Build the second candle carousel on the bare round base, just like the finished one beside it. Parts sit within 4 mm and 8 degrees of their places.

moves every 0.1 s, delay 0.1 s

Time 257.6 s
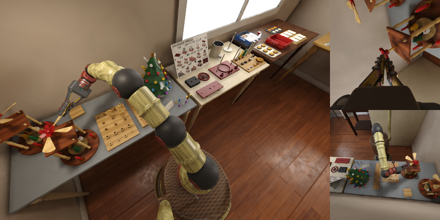C557 R365636332456527414550586501003e468577325

R503499494500503500500
R506499492500508501500
R509498492500512501500
R514498490500517501500
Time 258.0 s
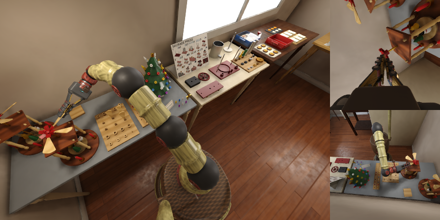C557 R366636329452526416550587498003e471573323

R516499489500520501500
R517500487500521501500
R516500487500521500500
R514500486499521500500
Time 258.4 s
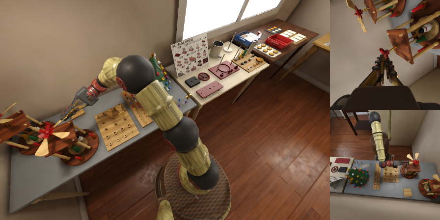C557 R371637325431524432546587484003e481557314

R513500485499521501500
R512500483499522501500
R511499482499522501500
R510499481499522500500
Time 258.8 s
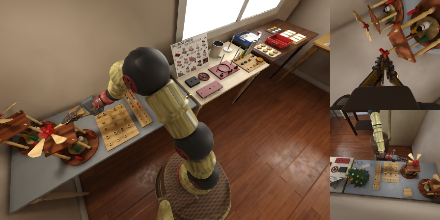C557 R375637321415523453539588472003e491545302

R508500482499521500500
R506499484499519501500
R505499486500517501500
R503499490500512500500
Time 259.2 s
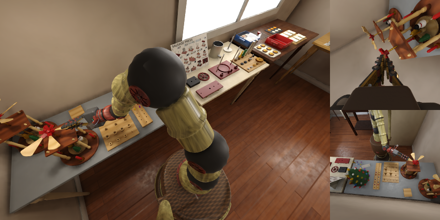C557 R378638313404521484526587459003e497539289

R502499493500507500500
Re493495500
hold
Re493496504
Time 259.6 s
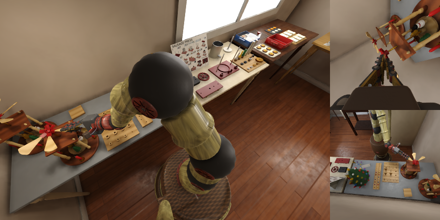C557 R378638310402521496521588457003e498537284

hold
hold
R502498499
hold
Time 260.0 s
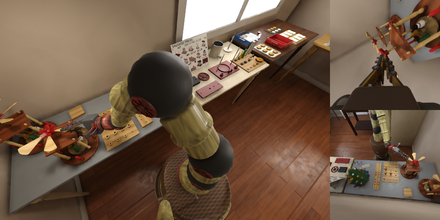C557 R378638310402521496521588457003e498537284

hold
R501498500500501500528
hold
R502498499500500500500
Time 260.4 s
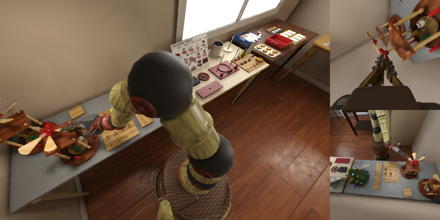C557 R378638310402521496521588456003e498537284

R502498499
hold
hold
hold
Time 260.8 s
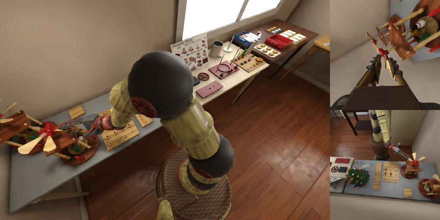C557 R379638310402521496521588456026e498537284

hold
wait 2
R505497500
R510496500
R519494500
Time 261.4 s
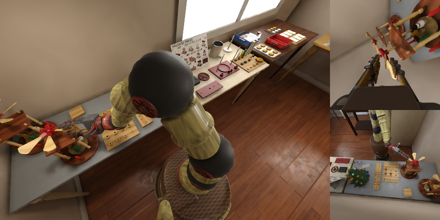C557 R380638310402521496521587456034e499537284

R527493501500500500486
R536491503499500498500
R540491507497500496500
R534493513494500490500
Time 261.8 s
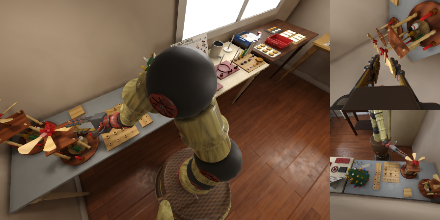C557 R391636311403523496522587455033e506534282

R524498520492500483500
R514503527492501479500
R510508531492502477500
R508510533494504478500
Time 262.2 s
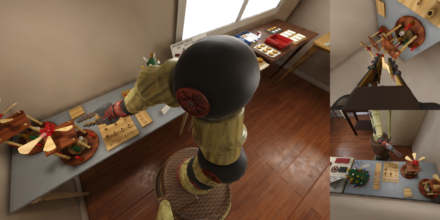C557 R399636318409540493538576448020e516529279

R507512533496505479500
R506514532497506481500
R504515532497506481500
R503517532497506481500
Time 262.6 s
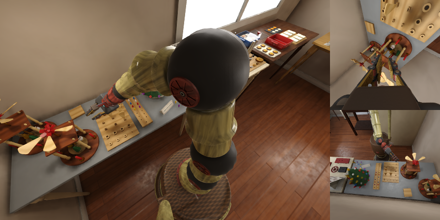C557 R402642333426567494556556439020e514529282

R502518532497505481500
R501519531497505481500
R500519531496505480500
R498519529496507478500
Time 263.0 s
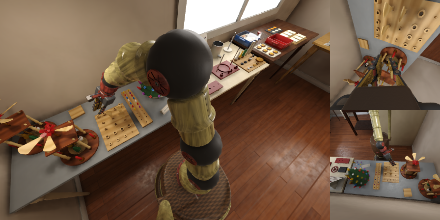C557 R402649345443582494563539433020e506532290

R497519528497508477500
R495518525499510475500
R495519522501512474500
R494521518503513476500
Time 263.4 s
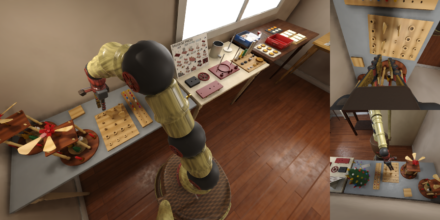C557 R400659358476597495563511424020e492541300

R496524512503512480500
R498526505502508488500
R501525500501503495500
R502518499
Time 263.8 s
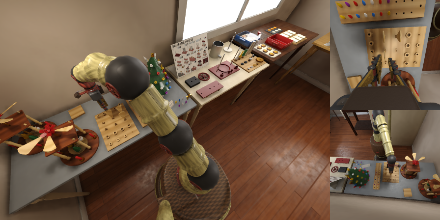C557 R399669362500600499554499416020e478553306

R502510499
hold
hold
hold
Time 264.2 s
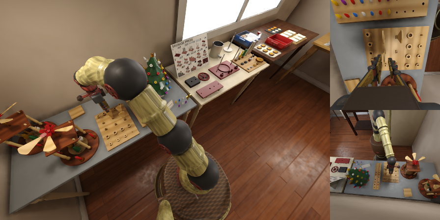C557 R399674362500600500554500416020e475555307

R501498499
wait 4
R501500499
R501504499
R501511499
R501517499
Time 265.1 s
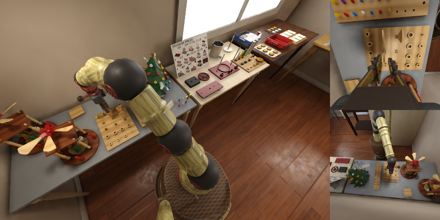C557 R399674362500600500554500416020e475556307

R501521499
R501520500
R502515500
R502508499
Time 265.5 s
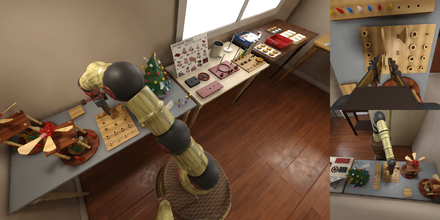C557 R399684362500600499554499416020e472559309

R502502499
R501499499
hold
R501498500500500500480
hold
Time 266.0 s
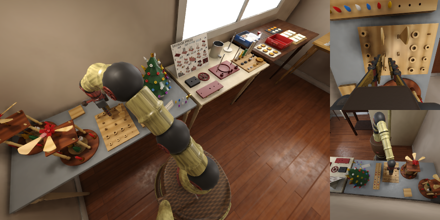C557 R399686362500600500554500416020e472560309

hold
hold
hold
R501498499
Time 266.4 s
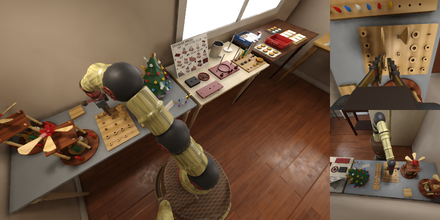C557 R399686362500600500554500416014e472560310

hold
hold
hold
hold
R501494499
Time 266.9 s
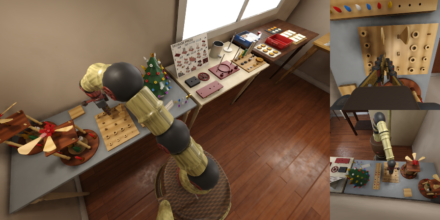C557 R399686362500600500554500416003e472560309

R501489499
R501480499
R501472499500499501500
R499465498499497504500
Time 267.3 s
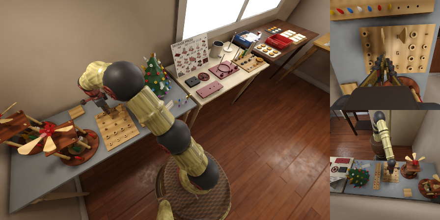C557 R399681362500600500554500416003e473559309

R497462497498494507500
R494465496497490510500
R491468495496486514500
R488473493494482518500
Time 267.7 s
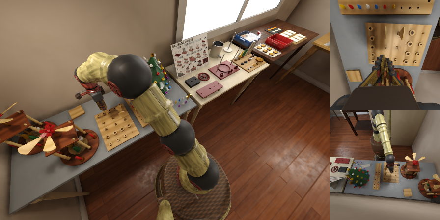C557 R396667361489599496562504422003e479552306

R487476491493479521500
R486479491493478522500
R485479490493477523500
R485479490493477523500
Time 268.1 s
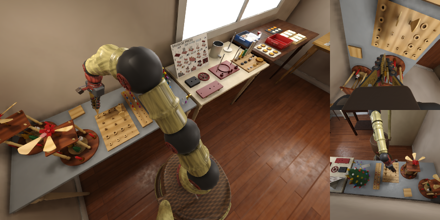C557 R391659358468593484577516439003e485548307

R485479490493477524500
R485479489493477524500
R486478489493477524500
R486479489493477523500
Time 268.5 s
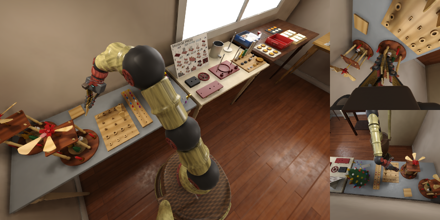C557 R384651354449577462585538463003e487551313

R486478490493477523500
R486479489492477524500
R487479488492477524500
R487480488493478523500
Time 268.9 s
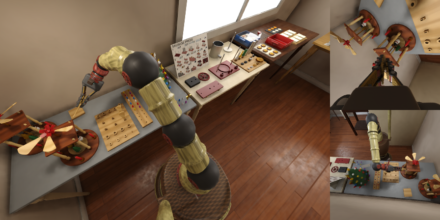C557 R377642349444552436575565486003e483560321

R487481487494479521500
R488486484494482517500
R488490482495486514500
R490494481496490510500
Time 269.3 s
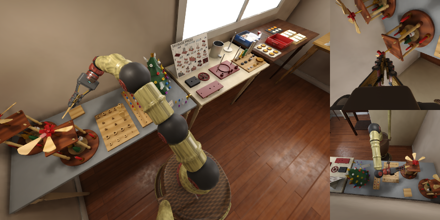C557 R372635344452532418557582499003e475574328

R492497483497494507500
R495499488
R498500492
R500499495
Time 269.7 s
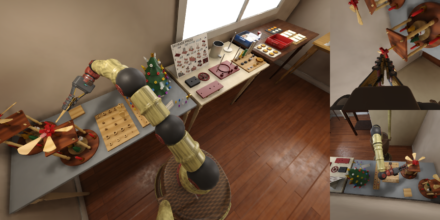C557 R368635339456526414550587500003e470579329

hold
hold
hold
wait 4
R501498497501500500500
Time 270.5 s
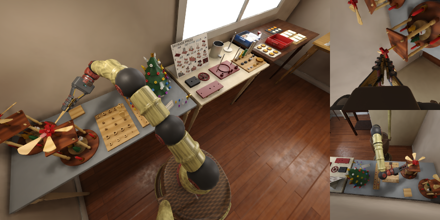C557 R368635338456526414550586500003e469579328

R501498496
R501497495501499499500
R501497495
R500498494
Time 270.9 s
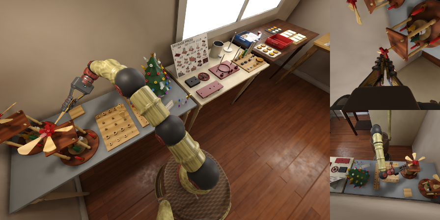C557 R368635337457527414551586501003e469579328

R499499494
R499498494501500500500
R499496494
R499495494502500499500
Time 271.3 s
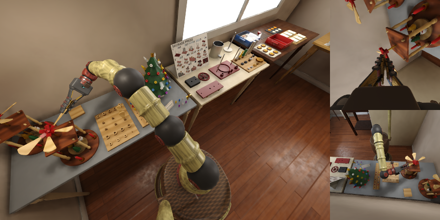C557 R367635335457528414551586502003e469578327

R500496494502500499500
R500498494
R499500494
R498500495
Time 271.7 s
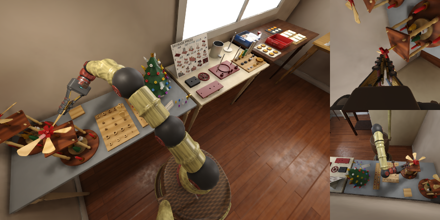C557 R366634333457530415552585504003e469576325

R499500495
hold
hold
hold
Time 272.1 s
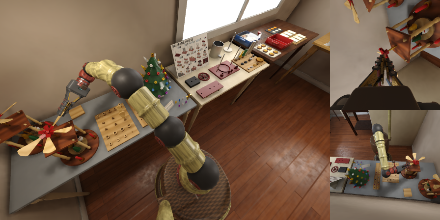C557 R365635331457530415552585504003e468576324

hold
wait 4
R501498498
R501498497
R501499495500502500500
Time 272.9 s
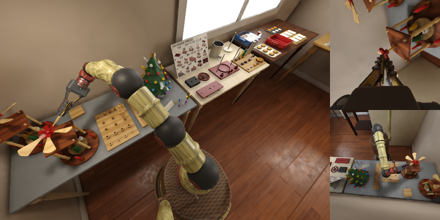C557 R365635331457530415552585504003e468576324

R502499494500504500500
R505499492500507501500
R508499491500511501500
R513499490500517501500
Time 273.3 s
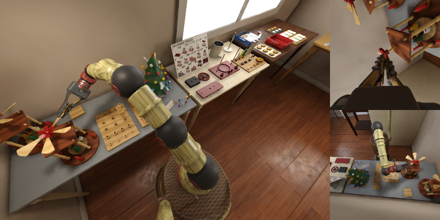C557 R366636329451529418552586500003e470572322

R517498489500520501500
R518499488500522501500
R516500486500522501500
R514500485500522500500
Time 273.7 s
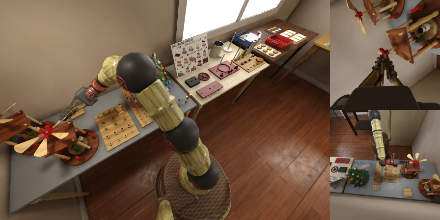C557 R371636325429527435548586484003e481555313

R513500485500521500500
R512499484500521501500
R511500483499522501500
R509499482499522501500
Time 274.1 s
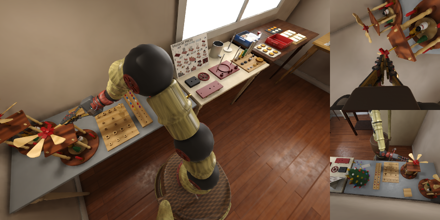C557 R375637319412526460539587470003e491544301

R508499481500522501500
R506499483500520501500
R505500485499517501500
R503499490499512501500
